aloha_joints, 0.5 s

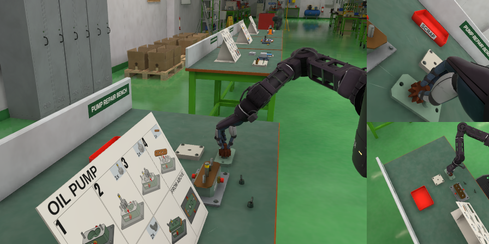R joints 107 62 -122 125 48 -59 80, 475 -211 907, 0 1 -100, 100 -3 0, 7, tips 12 27 104, 18 47 105, 3 46 106, -11 42 103, -24 45 92. Torso joints 624. Base. Camera 353 841 1375, 23 -91 -34, -97 -25 1
[1.874, 1.081, -2.138, 2.181, 0.842, -1.027, 1.392, 0.09, 0.012, 0.027, 0.104, 0.018, 0.047, 0.105, 0.003, 0.046, 0.106, -0.011, 0.042, 0.103, -0.024, 0.045, 0.092, 0.624, 0.000, 0.000, 0.000]

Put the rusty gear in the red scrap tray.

[1.895, 1.086, -2.129, 2.188, 0.871, -1.040, 1.375, 0.00, 0.013, 0.039, 0.101, 0.017, 0.039, 0.104, 0.003, 0.046, 0.104, -0.011, 0.040, 0.102, -0.024, 0.042, 0.092, 0.624, 0.000, 0.000, 0.000]
